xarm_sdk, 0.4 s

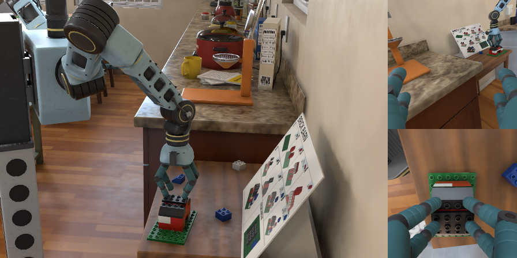R 261 -424 90, 0 -1 -100, 81 -59 1, 26, tips 18 -21 131, 19 21 131, -19 26 132, -19 -25 132. L 283 340 242, 42 -91 -7, -89 -40 -21, 112, tips 19 66 131, 19 -66 131, -19 -66 131, -19 66 131. Base. Camera -182 -1474 682, 40 85 -35, 91 -41 3
right.set_servo_cartesian([260.6, -424.1, 90.5, 179.7, 0.4, 53.6])
right.set_gripper_position(197)
right.move_thumb(18.5, -21.1, 131.3)
right.move_index(18.6, 21.0, 131.0)
right.move_middle(-18.6, 25.6, 132.2)
right.move_ring(-18.6, -24.9, 131.9)
left.set_servo_cartesian([282.6, 339.8, 241.8, -108.4, -77.3, -137.2])
left.set_gripper_position(850)
left.move_thumb(18.6, 66.1, 131.0)
left.move_index(18.6, -66.1, 131.0)
left.move_middle(-18.6, -66.1, 131.0)
left.move_ring(-18.6, 66.1, 131.0)
base.move(0.0, 0.0, 0.0)

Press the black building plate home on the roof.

right.set_servo_cartesian([260.6, -422.9, 78.7, 179.7, 0.3, 53.7])
right.set_gripper_position(384)
right.move_thumb(18.5, -36.6, 131.3)
right.move_index(18.6, 36.5, 131.0)
right.move_middle(-18.6, 24.5, 129.4)
right.move_ring(-18.6, -25.1, 129.0)
left.set_servo_cartesian([282.4, 340.0, 241.7, -108.8, -77.3, -136.8])
